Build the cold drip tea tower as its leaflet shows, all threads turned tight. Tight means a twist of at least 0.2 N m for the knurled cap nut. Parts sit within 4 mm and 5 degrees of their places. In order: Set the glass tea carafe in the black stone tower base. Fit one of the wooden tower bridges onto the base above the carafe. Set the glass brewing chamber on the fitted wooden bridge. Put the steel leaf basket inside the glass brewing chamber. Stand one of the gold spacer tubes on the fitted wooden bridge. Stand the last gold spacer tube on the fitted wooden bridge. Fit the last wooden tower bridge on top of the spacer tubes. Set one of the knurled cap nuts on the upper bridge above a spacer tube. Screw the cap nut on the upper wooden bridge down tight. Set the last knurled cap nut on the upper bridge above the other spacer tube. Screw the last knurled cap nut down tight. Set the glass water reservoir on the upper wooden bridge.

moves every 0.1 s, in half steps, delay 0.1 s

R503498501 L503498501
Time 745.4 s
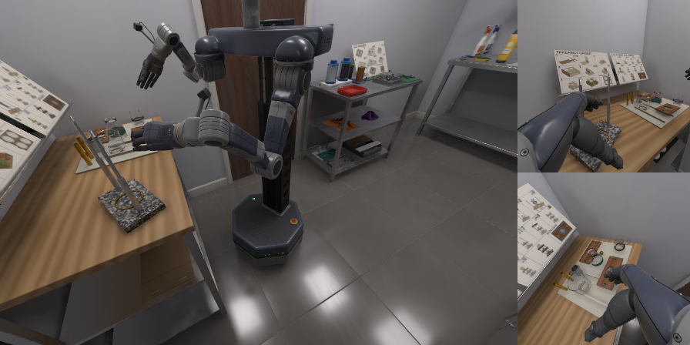C539 R361556494457566439442532575096t515488623i521606624m504606625r487607622l472604602e403562565 L421572385455567559589541522096t515512623i521394624m504394625r487393622l472396602e499608398

L514496496501498502500
L532494491501494502500
L556488481502488503500
L579480472503482505500
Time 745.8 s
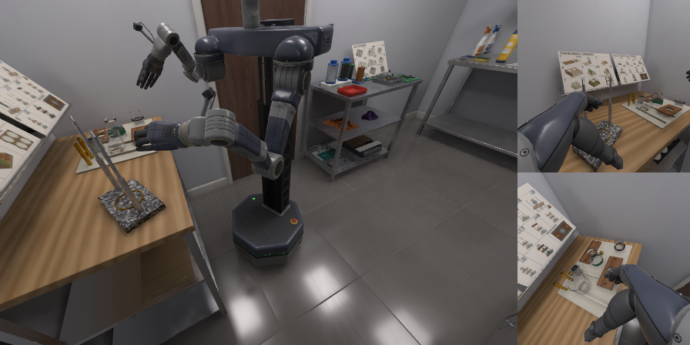C539 R361556494457566438442532575096t515488623i521606624m504606625r487607622l472604602e403562565 L427571382451565557587542527096t515512623i521394624m504394625r487393622l472396602e502609399

L595478467504476507500
L602480468505472509500
L605482473504470511500
L605484477503470512500
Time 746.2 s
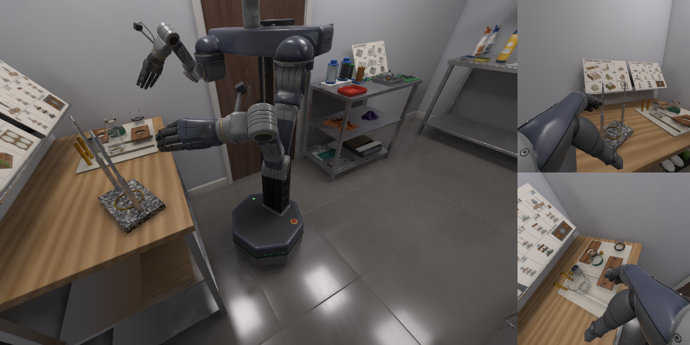C539 R361556494457566439442532575096t515488623i521606624m504606625r487607622l472604602e403562565 L448566375435560547576547546096t515512623i521394624m504394625r487393622l472396602e510613402

L604488480502468511500
L604490483502466511500
L603492486503466512500
L601494489501466513500
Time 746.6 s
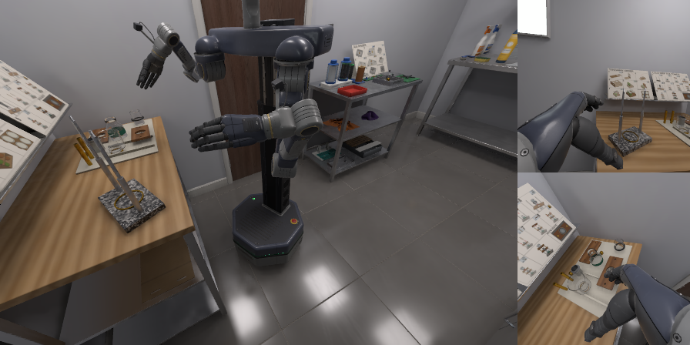C539 R361556494457566438442532575096t515488623i521606624m504606625r487607622l472604602e402562564 L470564369420553529557552564096t515512623i521394624m504394625r487393622l472396602e517617409

L600494492500466512500
L598496493498466513500
L597498496495468512500
L598500498495468512500
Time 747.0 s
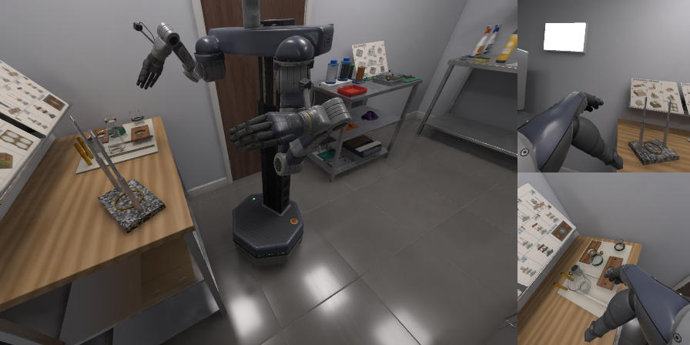C539 R361556494457566439442532575096t515488623i521606624m504606625r487607622l472604602e402561564 L491563366411545505533557575096t515512623i521394624m504394625r487393622l472396602e521620416

L598500498495466512500
L601502498495466512500
L605504501494466510500
L605506501493466509500
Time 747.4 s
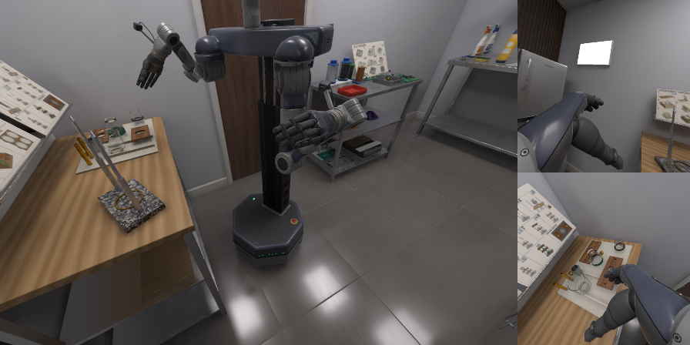C539 R361556494457566439442532575096t515488623i521606624m504606625r487607622l472604602e402561564 L513563365409537479507562578096t515512623i521394624m504394625r487393622l472396602e523621421

L605510501492468510500
L606512503492470510500
L604516504492472507500
L599518502493476504500
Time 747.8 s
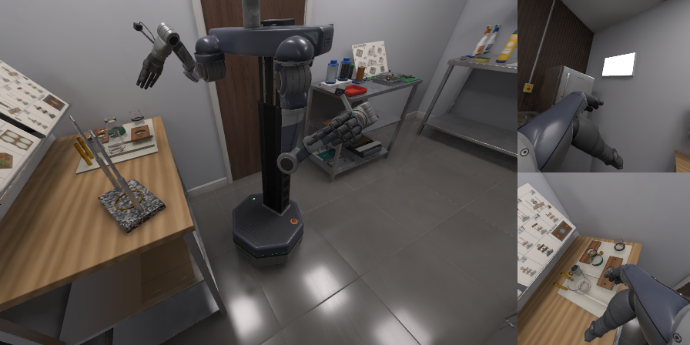C539 R361555494457566438442532575096t515488623i521606624m504606625r487607622l472604602e402561564 L536565364415529456485566574096t515512623i521394624m504394625r487393622l472396602e524621422

L582518501495480503500
L558516500497486502500
L533512501498492501500
L513504502
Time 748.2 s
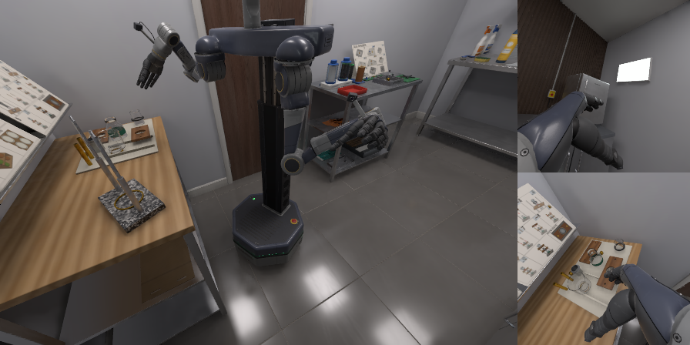C539 R362555494457566438442532575096t515488623i521606624m504606625r487607622l472604602e402561564 L550568363420526446476568569096t515512623i521394624m504394625r487393622l472396602e527621419

L503500501
hold
hold
R503494501 L501496502
R503482501e500484500 L501484502e499484498
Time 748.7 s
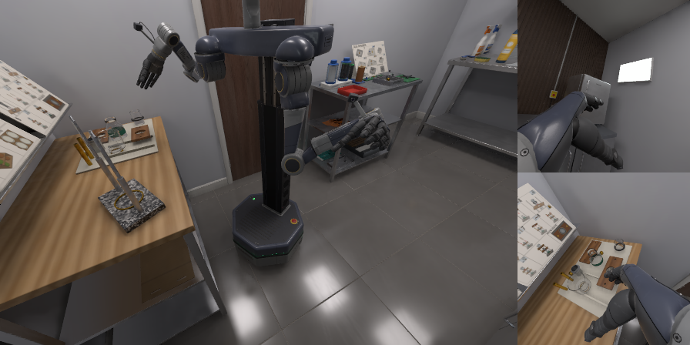C539 R362555494457566439442532575096t515488623i521606624m504606625r487607622l472604602e402561564 L550568364420526446475568569096t515512623i521394624m504394625r487393622l472396602e527621419

R501468502e500468500 L503468501e500466500
R501456502e500458500 L502454499e502458496
R503450501e496452498 L503450501e505458492
R503450501e496452498 L501452502e503458494
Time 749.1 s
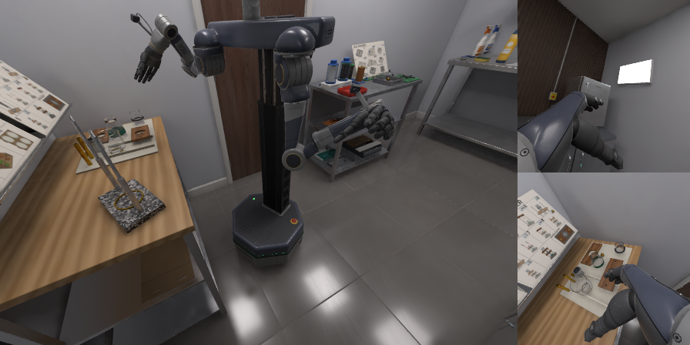C539 R362546494457566438442532575096t515488623i521606624m504606625r487607622l472604602e402552564 L550559363420526446475568569096t515512623i521394624m504394625r487393622l472396602e527612417

R502458499e500458500 L501458502e500460500
R500462500e500462500 L500460500e498460501
R501460502e500462500 L501462502e498460501
R501460502e501462502 L503462501e498460501
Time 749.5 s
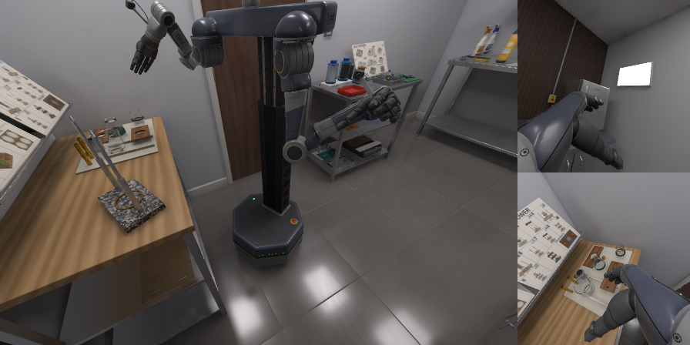C539 R362537494457566438442532575096t515488623i521606624m504606625r487607622l472604602e401543564 L550550364420526446475568569096t515512623i521394624m504394625r487393622l472396602e527603417

R503462501e503462501 L503462501e499460503
R503470501e505470501 L503470501e494462510
R503484501e505484501 L501486502e494476510
Le496494505
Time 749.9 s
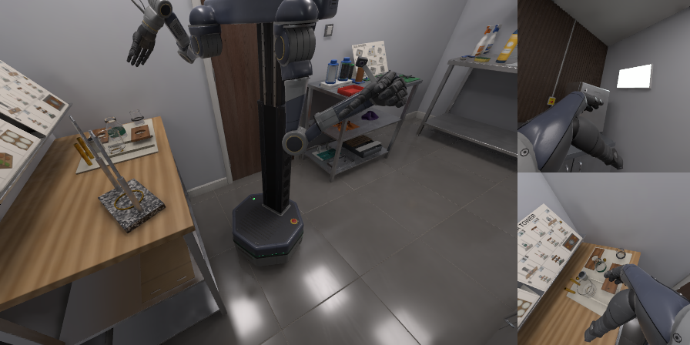C539 R362531494457566439442531575096t515488623i521606624m504606625r487607622l472604602e402536564 L550543364420526446475568569096t515512623i521394624m504394625r487393622l472396602e526596419

hold
L502498499
L502498499
hold
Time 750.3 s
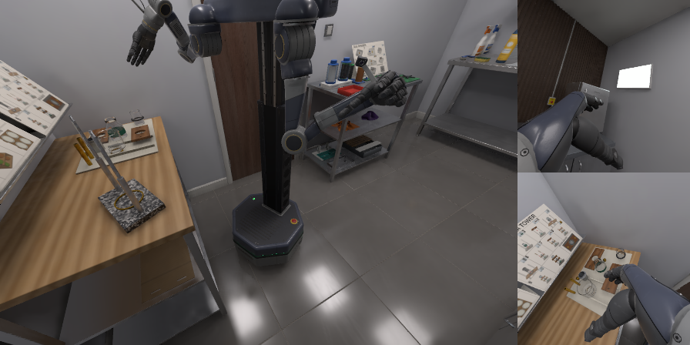C539 R362531494457566439442532575096t515488623i521606624m504606625r487607622l472604602e402537564 L550544363420526446475568569096t515512623i521394624m504394625r487393622l472396602e527596419

R501498502 B503496494
B508488482
B515477466
B521467452
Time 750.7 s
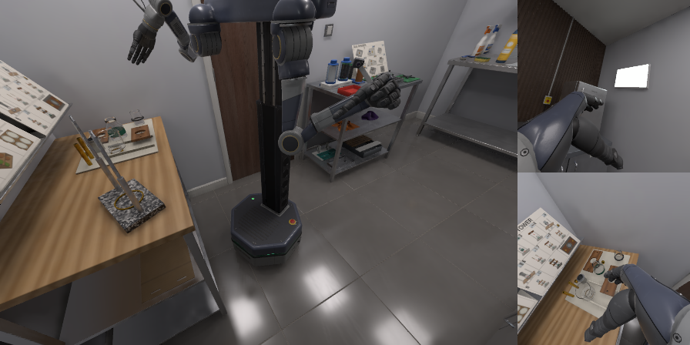C539 R358529502453566441446531578096t515488623i521606624m504606625r487607622l472604602e401536570 L539544361417526451479567571096t515512623i521394624m504394625r487393622l472396602e517596417

B525459441
B527455435
B528453432
B527455434
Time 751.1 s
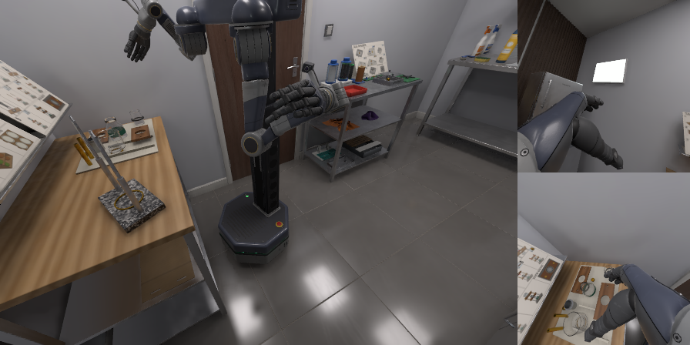C539 R339531533443566451462532587096t515488623i521606624m504606625r487607622l472604602e397537591 L489543359409526468494568573096t515512623i521394624m504394625r487393622l472396602e481596419

B525459440
B521466450
B516475463
B509486478
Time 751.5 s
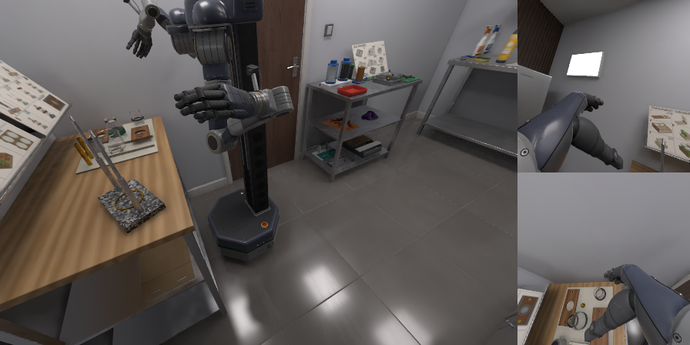C539 R330531560437566460476532592096t515488623i521606624m504606625r487607622l472604602e397537608 L452543366405526482505568573096t515512623i521394624m504394625r487393622l472396602e453596424

hold
hold
hold
hold
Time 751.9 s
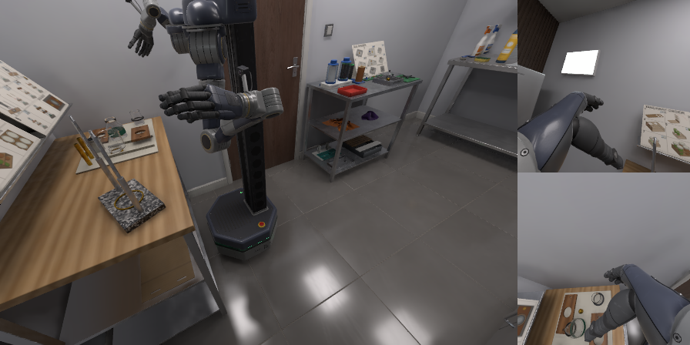C539 R332530561436566462477531592096t515488623i521606624m504606625r487607622l472604602e397536609 L451544365405526483506568573096t515512623i521394624m504394625r487393622l472396602e451596425

hold
hold
hold
hold
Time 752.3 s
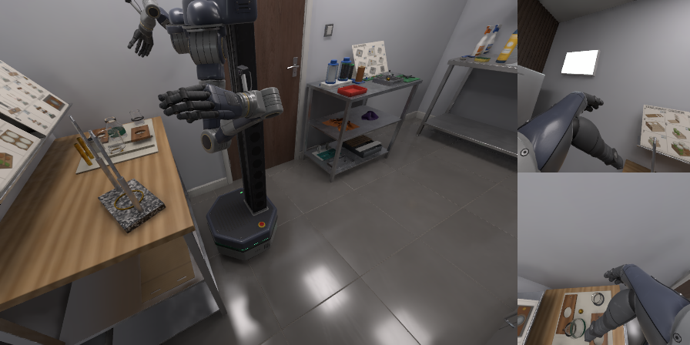C539 R331531562436566461477532592096t515488623i521606624m504606625r487607622l472604602e397536609 L450543366405526483506568573096t515512623i521394624m504394625r487393622l472396602e451596425

hold
hold
Ri501500500r500495501
Rm501500500r500472499l501485506
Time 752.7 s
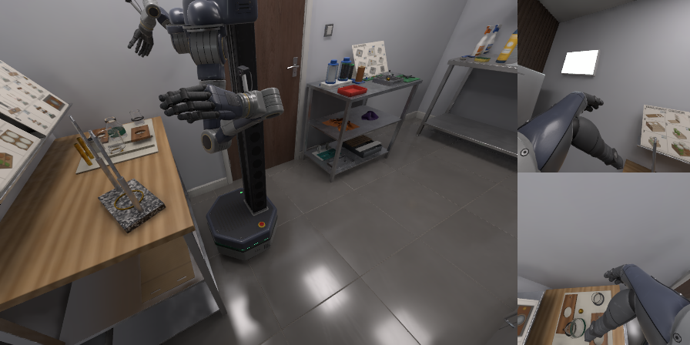C539 R331530561436566461477532592096t515488623i521606624m504606625r487606622l472604602e397536609 L450543365405526483506568573096t515512623i521394624m504394625r487393622l472396602e451596425

Ri502500500m502500500r501440477l505454502
Rr502443452l507438477
Rr505469449l506455454
Rr502493473l504484459
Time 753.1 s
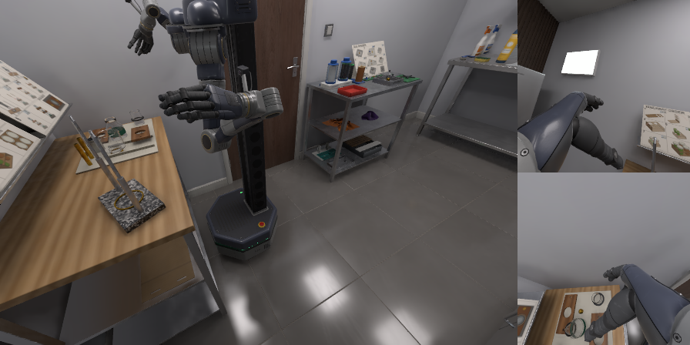C539 R331530561436566461477532592096t515488623i523605624m506606625r490540577l478539581e397536609 L450543365405526483506568573096t515512623i521394624m504394625r487393622l472396602e451596425

Rr500500492
Rr500501496l501500495
R496502498500498500500t500506501i500492501m500493500l501500498
R482508490502494499500t500512501m500488500
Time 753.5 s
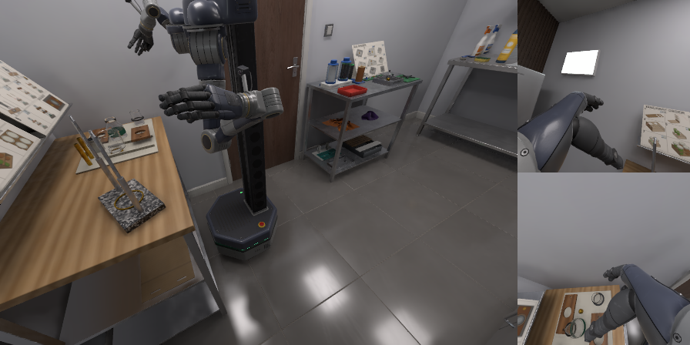C539 R331531561436566461477532592096t515489623i523603625m506604625r490540567l479538561e397537609 L450543365405526483506568573096t515512623i521394624m504394625r487393622l472396602e451596425

R461514481504486500500t500508501i501493501m500489500
R441522475506476499500t500506500i501495500m500495500
R427530471507470500500t500504500i500498500e474522487
R425532472507466500500t500513501i499494501m500495500r500500498l500501498e480522489
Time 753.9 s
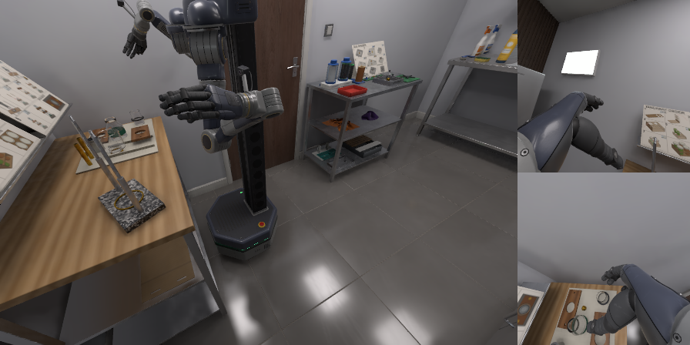C539 R318536556444569454462528588079t515500624i524594626m506594625r490541566l479539560e391540607 L450543365405526483506568573096t515512623i521394624m504394625r487393622l472396602e451596425

R429532474510464501500t500501500i500499500m500499500r500499500l500500499e482524490
R435534476510464501500e481526488
R440536477508464502500r500500501l500500501e486526488
R446538479509464504500e488526488
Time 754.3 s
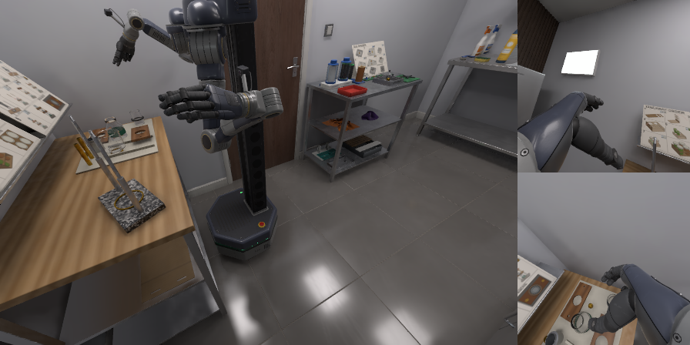C539 R304544550458572445439523576076t515502624i524593626m506593625r490540566l479539559e387545605 L450543365405526483506568573096t515512623i521394624m504394625r487393622l472396602e451596425

R450542478509464504500e490526487
R455546475508464505500t500499500e492528486
R461548477508464505500e492526486
R467552475508464505500e492526486
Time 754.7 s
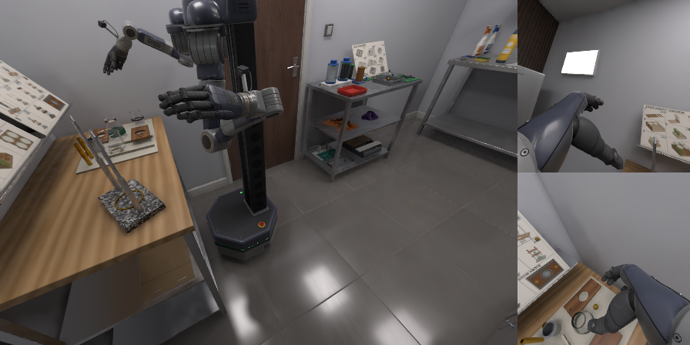C539 R293554545473575440420517557078t515501624i524593626m506593625r490540566l479539560e384550602 L450543365405526483506568573096t515512623i521394624m504394625r487393622l472396602e451596425

R471554475509464507500e495526487
R478556474507464508500e495526484
R484560472506464506500
R488564472507464508500
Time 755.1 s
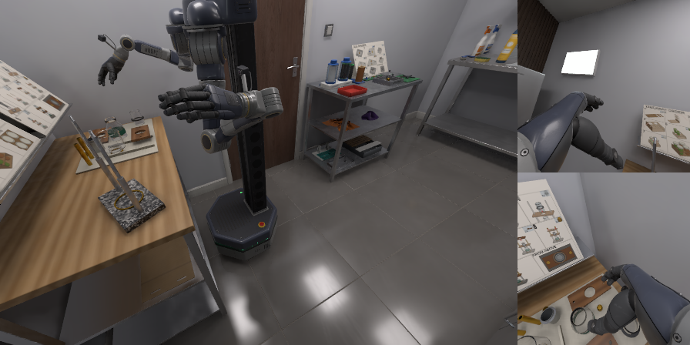C539 R288568539487578439406511533078t515500624i524593626m506593625r490540566l479539560e383556598 L450543365405526483506568573096t515512623i521394624m504394625r487393622l472396602e451596425

R492566470507464508500
R494570466505464509500e496526481
R496572465505466509500
R495574461505468509500
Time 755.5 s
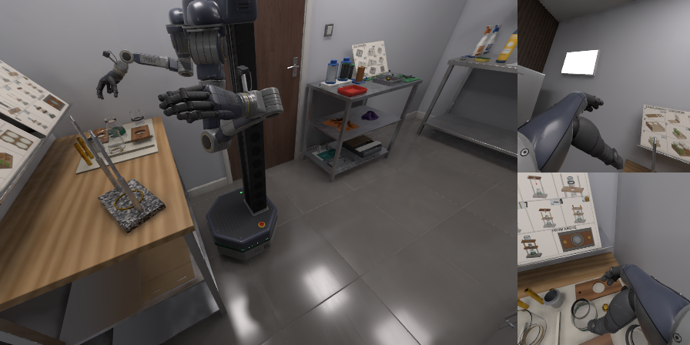C539 R286584532500580441400504506078t515500624i524593626m506593625r490540566l479539560e381562594 L450543365405526483506568573096t515512623i521394624m504394625r487393622l472396602e451596425

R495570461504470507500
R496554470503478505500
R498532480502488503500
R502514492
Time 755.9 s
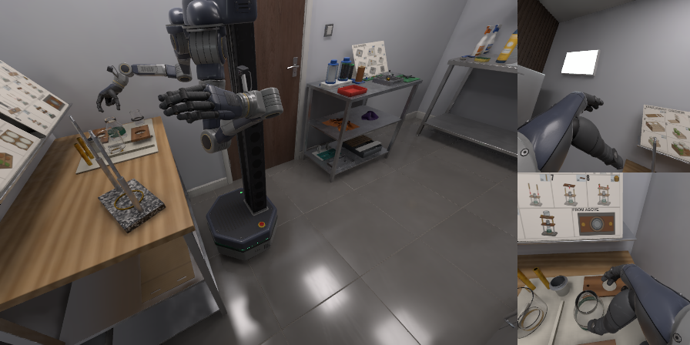C539 R285596525507582443401500489078t515500624i524593626m506593625r490540566l479539560e379567589 L450543365405526483506568573096t515512623i521394624m504394625r487393622l472396602e451596425

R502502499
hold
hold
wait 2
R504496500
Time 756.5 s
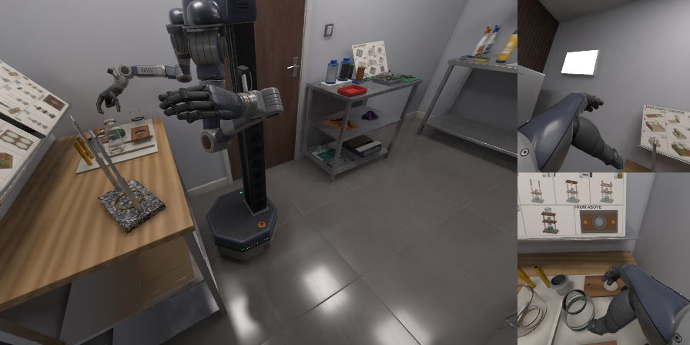C539 R285596525506582443401500489078t515500624i524593626m506593625r490540566l479539560e378567589 L450543365405526483506568573096t515512623i521394624m504394625r487393622l472396602e451596425

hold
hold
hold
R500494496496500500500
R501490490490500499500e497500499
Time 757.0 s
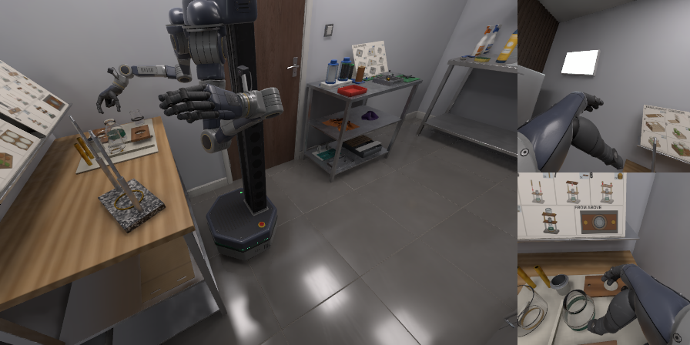C539 R285596525506582443401500489078t515500624i524593626m506593625r490540566l479539560e379568589 L450543365405526483506568573096t515512623i521394624m504394625r487393622l472396602e451596425

R507496484483500498500
R514504485478500499500
R516508488481500500500
R514508492487500498500
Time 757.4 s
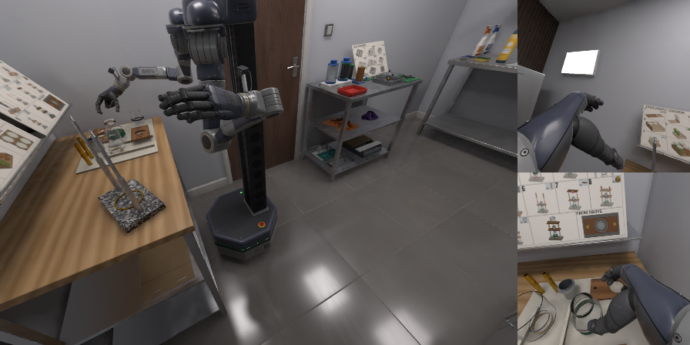C539 R287596521507573433401500489078t515500624i524593626m506593625r490540566l479539560e382572586 L450543365405526483506568573096t515512623i521394624m504394625r487393622l472396602e451596425

hold
R504500500
R503500501
hold
hold
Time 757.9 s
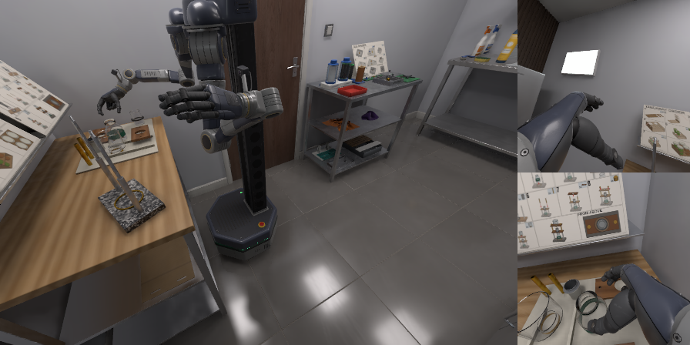C539 R288597520508571430401500489078t515500624i524593626m506593625r490540566l479539560e383573586 L450543365405526483506568573096t515512623i521394624m504394625r487393622l472396602e451596425

hold
R503506494
R504514484498498501500
R505524474
R508530470
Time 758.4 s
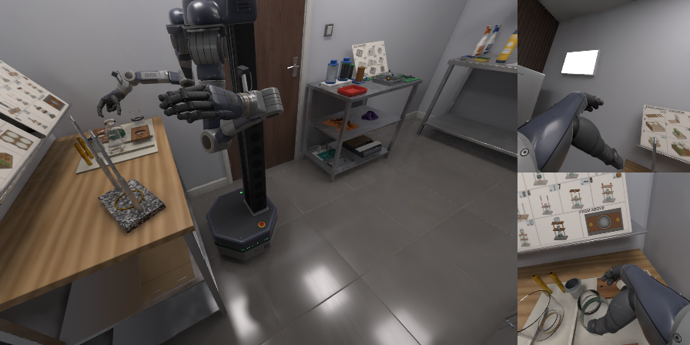C539 R288600517508570429401499488078t515500624i524593626m506593625r490540566l479539560e383575584 L450543365405526483506568573096t515512623i521394624m504394625r487393622l472396602e451596425

R507528473
R505522476e498504492
R505518481
R504514486
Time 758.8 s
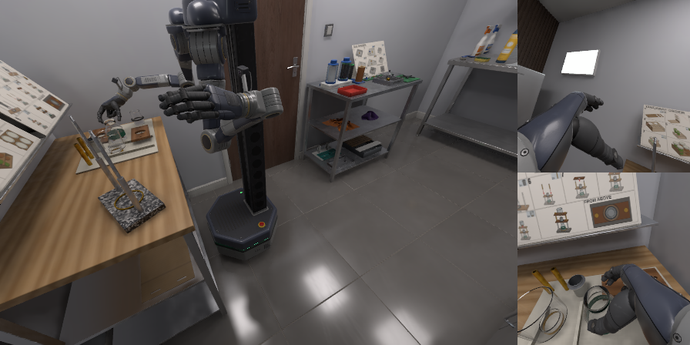C539 R289606511508570429401500488078t515500624i524593626m506593625r490540566l479539560e383577581 L450543365405526483506568573096t515512623i521394624m504394625r487393622l472396602e451596425

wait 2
R503498501
hold
Rt500504500i500497500m500496500
Rt500505500i500496500m500495500
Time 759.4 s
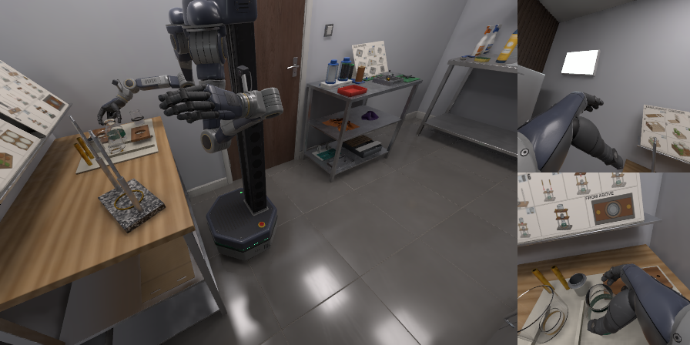C539 R289607510508570429401500488078t515500624i524593626m506593625r490540566l479539560e383577581 L450543365405526483506568573096t515512623i521394624m504394625r487393622l472396602e451596425

Rt500505500i500496500m500495500
Rt500505500i500496500m501495500
Rt500505500i500496500m501495500
Rt500505500i500496500m500495500
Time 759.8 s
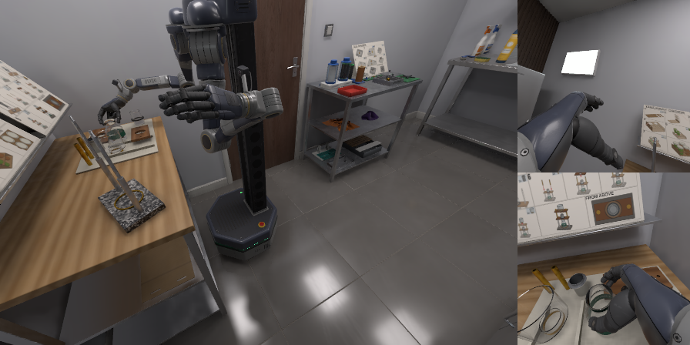C539 R289607510508570429401500488065t515507624i524588626m506586625r490540566l479539560e383577581 L450543365405526483506568573096t515512623i521394624m504394625r487393622l472396602e451596425

Rt500505500i500496500m500495500
Rt500504500i500495500m500495500
Rt500504500i500495500m500495500
Rt500504500i500495500m500495500
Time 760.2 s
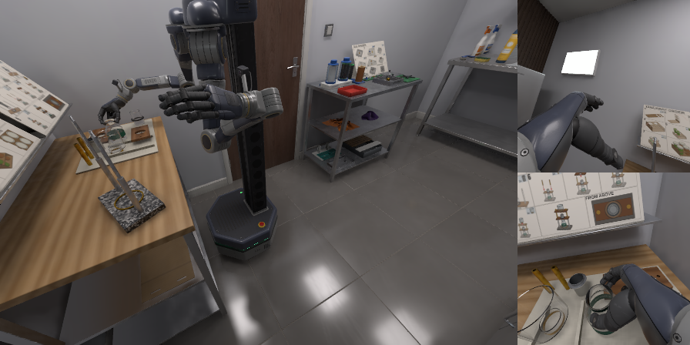C539 R289607510508570429401500488053t515512624i524582626m506580625r490540566l479539560e383577581 L450543365405526483506568573096t515512623i521394624m504394625r487393622l472396602e451596425

Rt500504500i500495500m500495500
Rt500505500i500498500m500498500
Rt501516498i499494499m500493498r500500497l500500498
Rt502527494i499489498m499489496l501500497
Rt502529494i499487498m499487496r500500497
